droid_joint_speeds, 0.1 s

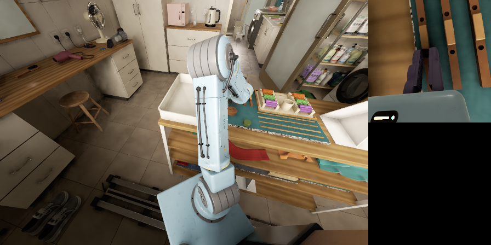R joints 4 30 -55 122 108 36 59, 447 -389 32, 58 -49 -65, -64 -77 0, 10. Torso joints 327. Base. Camera 11 151 493, 60 -28 -75, -43 -91 0

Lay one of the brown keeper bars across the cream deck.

[0.12, -0.21, 0.05, -0.11, -0.41, -0.16, 0.32, 1.00, -0.001, 0.000, 0.000, 0.00]
